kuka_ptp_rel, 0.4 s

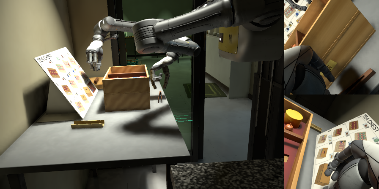R joints 59 55 -47 85 101 -64 -37, 724 -239 153, 3 9 -100, 34 93 9, 19, tips 16 33 134, 26 68 136, 7 68 135, -11 43 71. L joints 82 4 -96 120 47 -112 122, 402 -132 63, 3 26 -97, -99 11 0, 16, tips 15 -28 134, 16 -73 136, 6 -47 80, -11 -43 71. Torso joints 706. Base. Camera 489 986 372, 0 -95 -30, -100 1 -5

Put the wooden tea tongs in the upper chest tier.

R: PTP_REL {A1 -0.02, A2 -0.05, A3 -0.04, A4 0.01, A5 -0.07, A6 0.05, A7 0.03}
L: PTP_REL {A1 3.29, A2 -1.62, A3 -7.28, A4 -2.69, A5 0.62, A6 7.58, A7 4.93}
L: GRIP(11.3)
L: SET_thumb({thumb_x 0.9, thumb_y -4.7, thumb_z 0.0})
L: SET_index({index_x 0.4, index_y 5.4, index_z 0.0})
